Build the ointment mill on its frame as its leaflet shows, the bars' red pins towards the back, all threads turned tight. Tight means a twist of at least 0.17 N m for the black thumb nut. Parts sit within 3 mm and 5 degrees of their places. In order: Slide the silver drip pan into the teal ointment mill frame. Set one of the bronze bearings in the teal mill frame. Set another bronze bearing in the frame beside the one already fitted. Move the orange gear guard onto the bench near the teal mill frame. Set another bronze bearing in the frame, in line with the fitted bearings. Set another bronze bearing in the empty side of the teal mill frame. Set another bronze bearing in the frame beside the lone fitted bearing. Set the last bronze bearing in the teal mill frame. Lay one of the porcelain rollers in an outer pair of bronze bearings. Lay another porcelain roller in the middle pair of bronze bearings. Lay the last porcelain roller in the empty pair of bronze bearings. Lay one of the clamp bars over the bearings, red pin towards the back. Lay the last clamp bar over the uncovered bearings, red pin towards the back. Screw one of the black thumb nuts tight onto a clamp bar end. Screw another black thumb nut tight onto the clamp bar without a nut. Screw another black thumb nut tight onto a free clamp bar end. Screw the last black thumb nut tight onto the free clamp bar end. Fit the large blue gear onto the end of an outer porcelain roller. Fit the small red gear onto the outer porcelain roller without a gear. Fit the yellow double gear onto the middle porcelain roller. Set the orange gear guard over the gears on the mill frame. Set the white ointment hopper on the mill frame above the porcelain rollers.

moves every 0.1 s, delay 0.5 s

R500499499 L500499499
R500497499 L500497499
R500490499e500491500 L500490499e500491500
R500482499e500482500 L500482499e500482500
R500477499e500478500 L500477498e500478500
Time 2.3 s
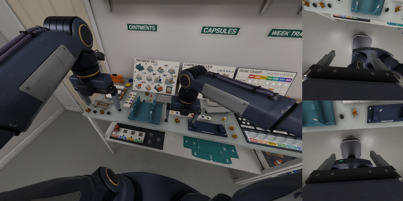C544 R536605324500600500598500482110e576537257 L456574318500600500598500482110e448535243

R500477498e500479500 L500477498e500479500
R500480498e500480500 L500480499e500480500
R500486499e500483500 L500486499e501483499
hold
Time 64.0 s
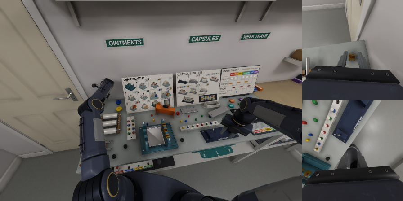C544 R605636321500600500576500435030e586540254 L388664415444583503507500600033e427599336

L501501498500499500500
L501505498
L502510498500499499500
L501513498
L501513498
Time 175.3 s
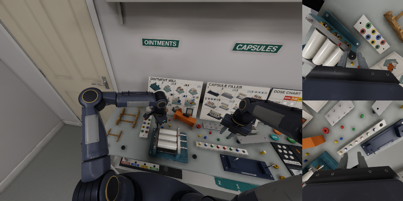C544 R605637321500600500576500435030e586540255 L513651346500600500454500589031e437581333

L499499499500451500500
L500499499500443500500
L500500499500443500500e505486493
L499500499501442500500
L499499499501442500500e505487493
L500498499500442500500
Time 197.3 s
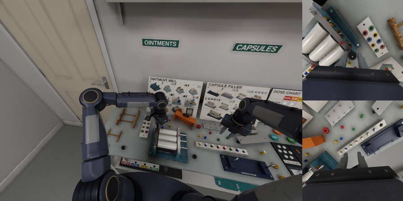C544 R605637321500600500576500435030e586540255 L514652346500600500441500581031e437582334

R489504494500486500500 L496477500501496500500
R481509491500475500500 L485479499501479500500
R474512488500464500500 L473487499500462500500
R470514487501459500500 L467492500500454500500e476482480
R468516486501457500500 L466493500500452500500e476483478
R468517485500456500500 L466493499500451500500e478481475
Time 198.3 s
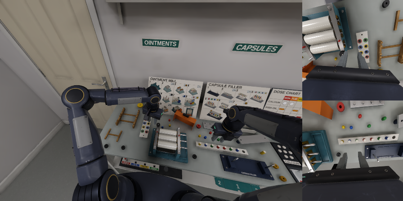C544 R593644316500600500600500492034e586539252 L502643347500600501406500535031e429572326

R476524488500466500500 L467494499500451500500
R484530492500478500500 L468494499500453500500e494485472
R493534496500490501500 L471495499500458500500
R498529498500496501500 L477496500500467500500
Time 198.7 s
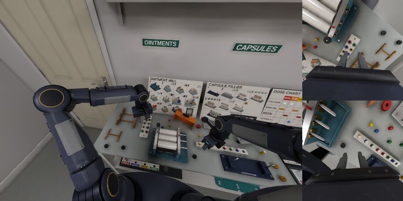C544 R579652310500600500583500556034e585539252 L487640347500600500407500463031e421563313

R500518499 L486497499500479500500
R500508499 L494498498500490500500
L498499499
hold
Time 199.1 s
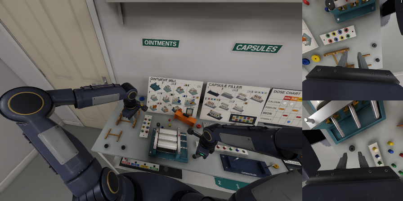C544 R570664306501600500552500586034e585541261 L473637347500600500456500410031e417554300

hold
hold
hold
R501502499
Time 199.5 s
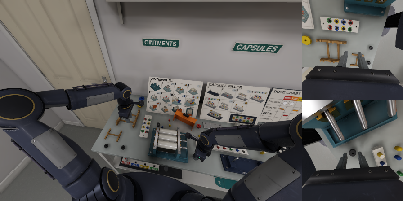C544 R569671305500600500550500587034e585544270 L468637347500600500483500402031e417551293

R501505499
R500509499
R500512499
R500510500
R500506499
R500502499
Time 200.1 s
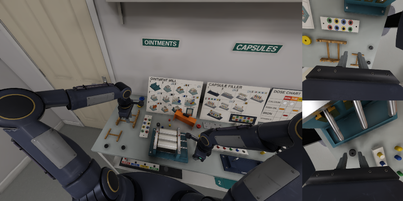C544 R570671306500600500550500587034e585544271 L468637347500600500482500402031e417551293

hold
hold
R500500499500500499466
hold
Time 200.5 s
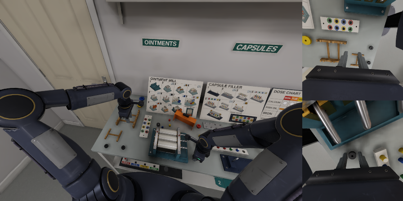C544 R570676306500600500550500587034e585546276 L468637347500600500482500402031e417551293

hold
hold
hold
hold
hold
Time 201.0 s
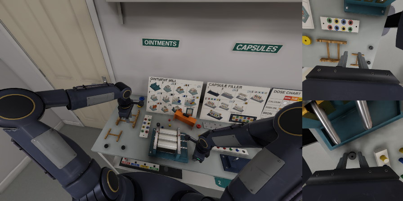C544 R570676306501600500550500587034e584546277 L468637347500600500482500402031e417551293

hold
R500492499
R500483499
R499469500
R498458502500497500500
R494456507500490500500
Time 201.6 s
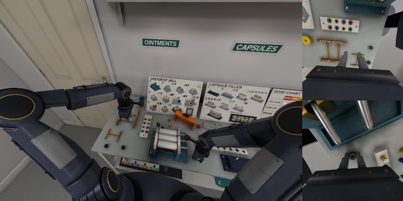C544 R570676306501600500550500587024e584546277 L468637347500600500482500402031e417551293

R489460514500482501500
R484468522500472500500
R479474529500464500500
R476478534499459500500
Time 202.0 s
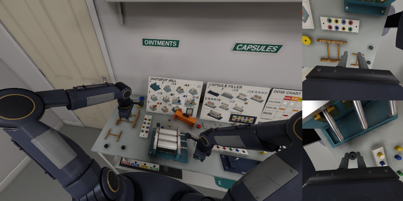C544 R569666306501600500550499587024e585542263 L468637347500600500482500402031e417551293

R475481535500457500500
R475486535500456500500
R475491535500457500500
R477499532500461500500
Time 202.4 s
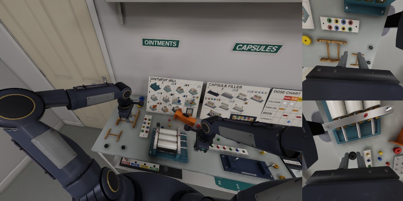C544 R565652312500600501526499597024e585540258 L468637347500600500482500402031e417551293

R481504527501466500500
R489504515501480501500
hold
hold
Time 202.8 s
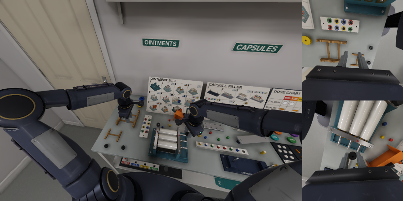C544 R553643329501600499455501589024e584544273 L468637347500600500482500402031e417551293

hold
hold
hold
hold
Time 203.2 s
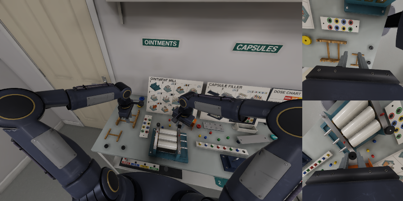C544 R546644339500600500424501565024e583548281 L468637347500600500482500402031e417551293

R501500500
R502501501
R503501501
R503502501
R503502501
R502503500
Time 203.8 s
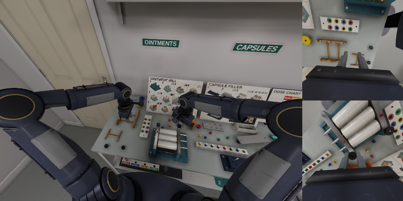C544 R546644339500600500424500565024e583548281 L468637347500600500482500402031e417551293

R501504500
R501504499
R501504499
R500505499
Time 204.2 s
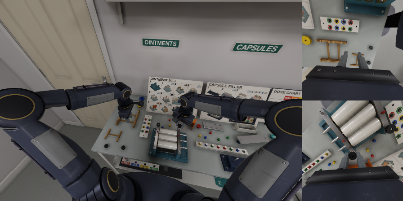C544 R547645340500600500424500565024e583549281 L468637347500600500482500402031e417551293

R500506499
R500506499
R501504499
hold
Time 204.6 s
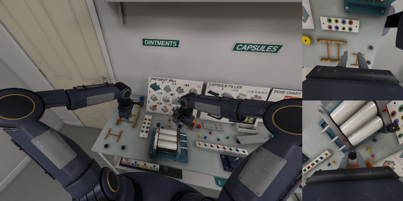C544 R548647340500600500424500565024e584549282 L468637347500600500482500402031e417551293

R500501499
R501500499
hold
hold
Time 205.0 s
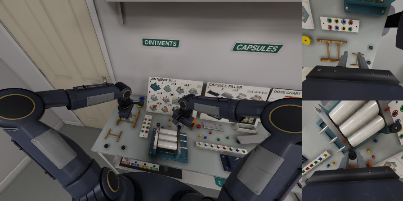C544 R548649340500600500424500565024e584550283 L468637347500600500482500402031e417551293

R501500499500525499500
R501500499500550499500
R501500499500558500500
R501500499500558500500
R501500499500558499500
R501500499500558499500
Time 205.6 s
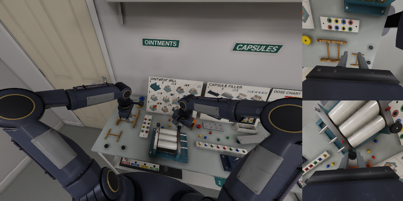C544 R548650340500600500434500575024e583550284 L468637347500600500482500402031e417551293

R501500499500559500500
R501500499500559500500
R500500499500559500500
R500500499500558500500
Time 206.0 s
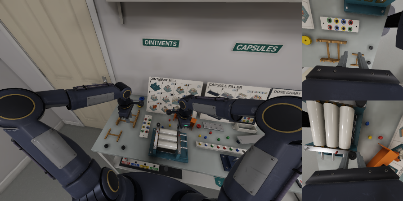C544 R548650340500600500506500600024e578547283 L468637347500600500482500402031e417551293

R500500499500559500500
R500500499500560500500
R500500499500559500500
R500500499500559500500e478497499
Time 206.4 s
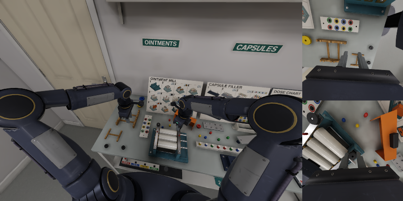C544 R548650340500600500588500548024e570545281 L468637347500600500482500402031e417551293

R500500499500558500500
R500500499501560500500
R500500499501558500500
R500501499500559500500
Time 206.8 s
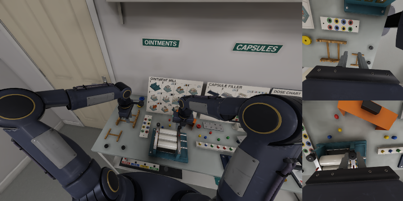C544 R548650340500600500596500472024e565543281 L468637347500600500482500402031e417551293

R501501499500559500500
R501501499501558500500
R501501499500558500500
R501501499500554500510
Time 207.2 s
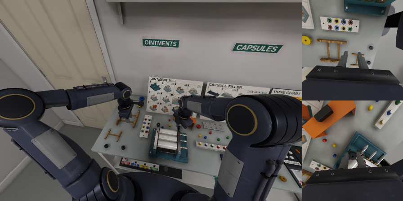C544 R547650340500600500528500404024e554542279 L468637347500600500482500402031e417551293

R501500499500533500507
R501500499500511500500
hold
R500500499
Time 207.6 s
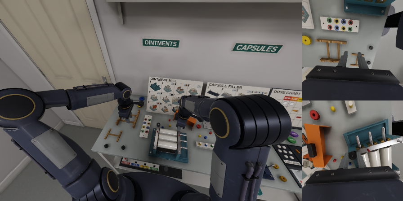C544 R548650340500600500442500419024e544543279 L468637347500600500482500402031e417551293

hold
hold
hold
hold
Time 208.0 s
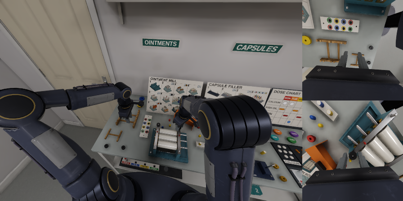C544 R548650340500600500420500440031e540544279 L468637347500600500482500402031e417551293

hold
R501499498500476500500
R501499498500451500500
R501500499500443500500
R500500499500441500500
R500499499500442500500
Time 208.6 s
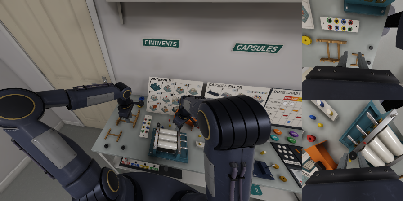C544 R548651341500600500421500439031e540544279 L468637347500600500482500402031e417551293

R501499499500442500500
R501499499500441500500
R500499498500442500500
R500499498500442500500
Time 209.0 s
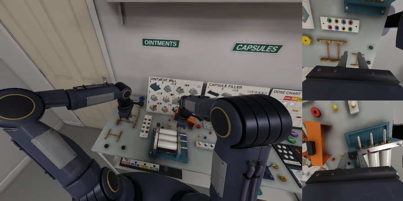C544 R547651340500600500489500401031e549542279 L468637347500600500482500402031e417551293

R500500499500442500500
R501500499499442500500
R501499499499443500500
R501499499500442500500
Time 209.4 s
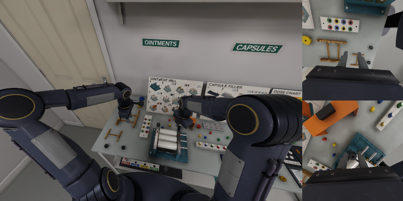C544 R548650340500600500562500421031e557542280 L468637347500600500482500402031e417551293

R500499499500442501500
R500499498500443500500
R501499499500441500500
R500500499500442500500
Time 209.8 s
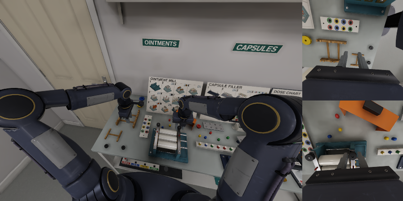C544 R548650340501600500600499498031e565543281 L468637347500600500482500402031e417551293

R500500499500441500500
R500500499500441500500
R501499499500441500500
R500499499500443500500
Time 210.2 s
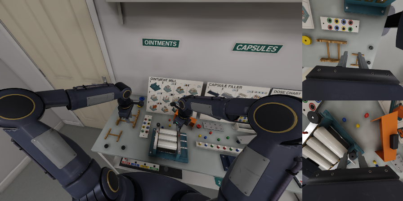C544 R548650340500600500557500582031e574546282 L468637347500600500482500402031e417551293

R500499499500441500500
R500500499500442500500
R500500499500443500500
R500499498500442500500
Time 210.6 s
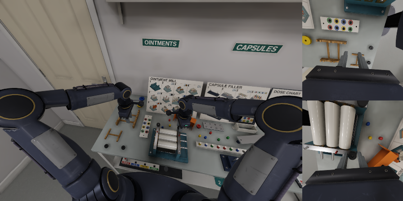C544 R548650340500600500472500596031e580548283 L468637347500600500482500402031e417551293

R500499498500446500469
R501500499500467500500
R501500499500488500500
R500499499500498500500
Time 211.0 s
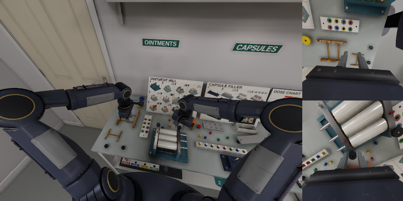C544 R548650340500600500413500549031e585551284 L468637347500600500482500402031e417551293

hold
hold
hold
hold
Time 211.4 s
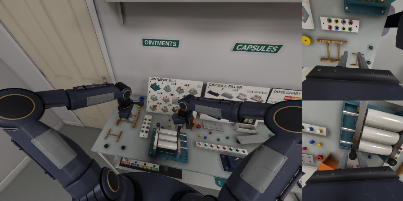C544 R548650340500600500401500488026e589554285 L468637347500600500482500402031e417551293

R501499499500524500500
R501499499500548500500
R501499499500556500500
R501499499500558500500
R501499499500557499500
R501499499500557499500
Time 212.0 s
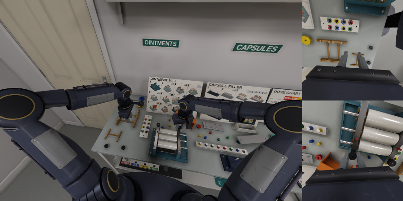C544 R548650340500600500401500487024e589554285 L468637347500600500482500402031e417551293

R501499499500557500500
R501499499500556500500
R501499499500557499500
R501499499500556500500
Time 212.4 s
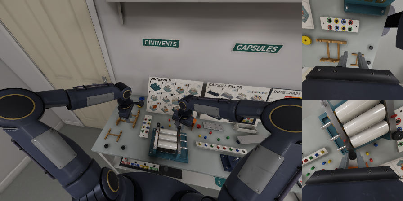C544 R548650340500600500428500569024e583550284 L468637347500600500482500402031e417551293

R501499499500556500500
R501499499500556499500e482494498
R501499499500557499500
R501499499500556500500
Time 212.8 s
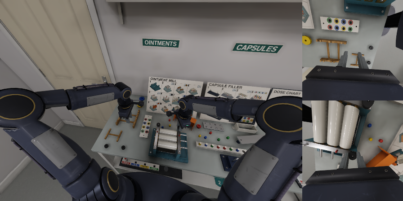C544 R548650340500600500495500600024e579548283 L468637347500600500482500402031e417551293

R501499499500556500500
R501499499500556500500
R501499499500557500500
R501499499500556500500
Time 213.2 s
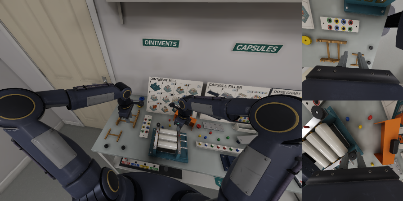C544 R548650340500600500573500568024e572545282 L468637347500600500482500402031e417551293

R501499499500557500500
R501499499500556500500
R500499499500556500500
R500499499500556500500
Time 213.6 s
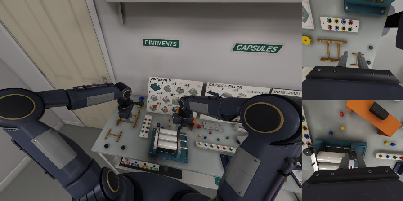C544 R548651340500600500599500489024e565544281 L468637347500600500482500402031e417551293

R500499499500557500500
R501499499500557500500
R501499499500557500500
R501499499500556500500
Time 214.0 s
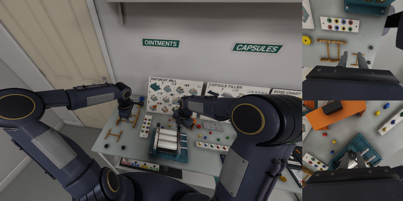C544 R548651340500600500548500412024e556542280 L468637347500600500482500402031e417551293

R501499499500556500500
R501499499500553500510
R501499499500533499507
R501499499500512499500
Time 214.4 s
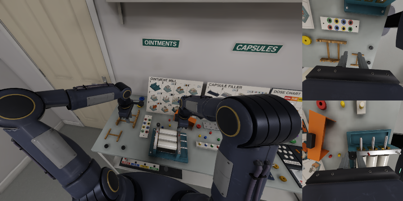C544 R548651340500600500475500403024e549542279 L468637347500600500482500402031e417551293

R501499499500502500500
hold
hold
R500500499
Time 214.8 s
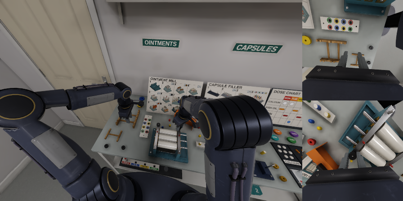C544 R548651340500600500411500454024e539544279 L468637347500600500482500402031e417551293

hold
hold
hold
R500499498500476500500
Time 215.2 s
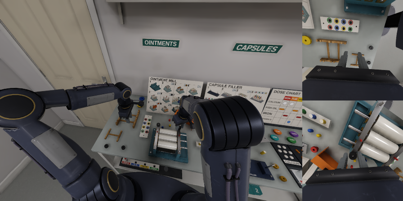C544 R548650340500600500407500464031e537544279 L468637347500600500482500402031e417551293

R500499498500452500500
R502500499500445500500
R501500499500444500500
R500499499500444500500
R501499499500444500500
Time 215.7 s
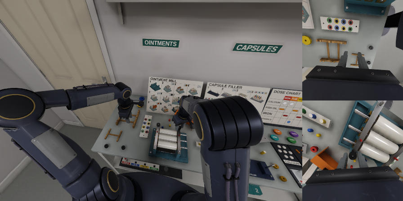C544 R548651340500600500407500463031e537544279 L468637347500600500482500402031e417551293

R501499499500443500500
R501499499500444500500
R500500499500445500500
R500499499500444500500
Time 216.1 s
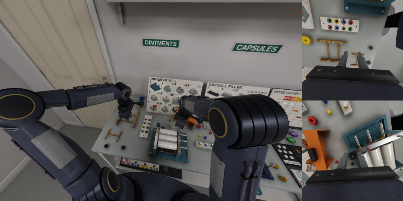C544 R548651340500600500461500408031e547543279 L468637347500600500482500402031e417551293

R500499498499443500500
R501500498499444500500
R501500499500444500500
R500499499500444500500
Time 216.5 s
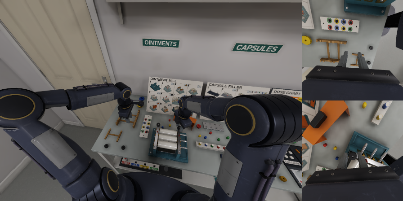C544 R548651340500600500544500410031e556542280 L468637347500600500482500402031e417551293

R500499499500445500500
R500499499500443500500
R500500499500444500500
R501500499500444500500
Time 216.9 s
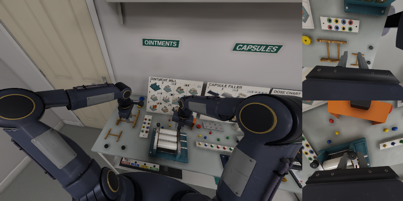C544 R548651340500600500597500474031e564543281 L468637347500600500482500402031e417551293

R501500498499444500500
R500499499500444500500
R500499499500444500500
R500500498500445500500
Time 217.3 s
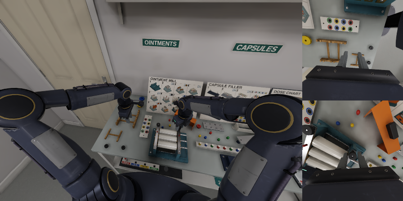C544 R548651340500600500576500565031e573546282 L468637347500600500482500402031e417551293

R500500499500444500500
R501499499500444500500
R501499499500444500500e510506503
R500500499500444500500
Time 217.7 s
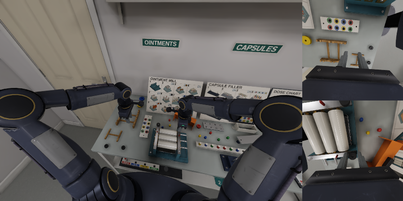C544 R548651340500600500511500599031e578548283 L468637347500600500482500402031e417551293

R500500499500444500500
R500499499500448500469
R500499499500468500500
hold
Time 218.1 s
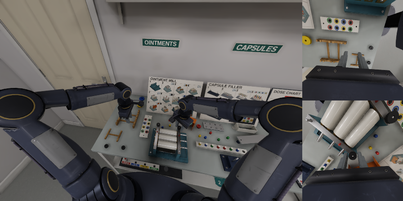C544 R548651340501600500424500566031e585551284 L468637347500600500482500402031e417551293

hold
hold
R501499499500500500500
hold
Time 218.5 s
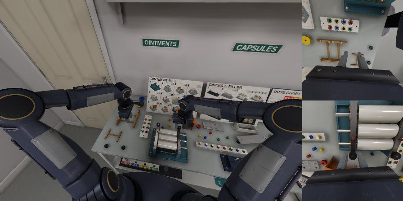C544 R548651340501600500400501499031e588553285 L468637347500600500482500402031e417551293

hold
R501499499500524500500
R501500499500548500500
R501500499500557500500
